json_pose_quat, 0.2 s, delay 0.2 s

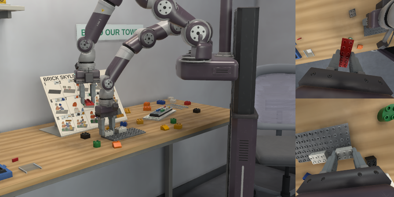R 458 123 806, 1 0 -100, 59 81 0, 46. L 482 289 981, 0 0 -100, -85 -52 0, 31. Base. Camera -12 1624 1261, 18 -96 -19, -98 -18 -1
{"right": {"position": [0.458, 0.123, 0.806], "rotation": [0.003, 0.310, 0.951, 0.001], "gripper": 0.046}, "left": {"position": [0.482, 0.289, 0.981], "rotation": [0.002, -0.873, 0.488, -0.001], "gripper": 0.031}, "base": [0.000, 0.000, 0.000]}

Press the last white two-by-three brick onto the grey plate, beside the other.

{"right": {"position": [0.457, 0.123, 0.806], "rotation": [0.002, 0.309, 0.951, 0.000], "gripper": 0.057}, "left": {"position": [0.483, 0.289, 0.981], "rotation": [0.003, -0.873, 0.488, -0.001], "gripper": 0.000}}
